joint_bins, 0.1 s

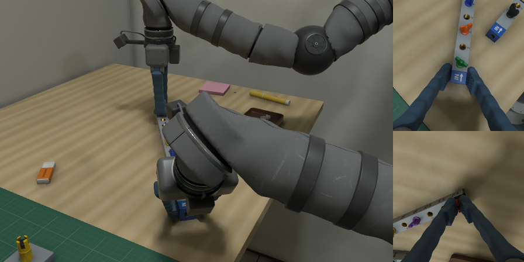R joints 51 -9 32 67 94 140 113, 638 -326 843, 0 0 -100, -22 -97 0, 4. L joints 45 13 -35 68 95 -101 -28, 624 25 820, 2 -59 -81, -100 -4 0, 24. Camera 686 507 1207, -14 -88 -46, -99 15 1

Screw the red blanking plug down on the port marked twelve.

128 128 128 128 128 128 170 0 128 128 128 128 128 128 128 0
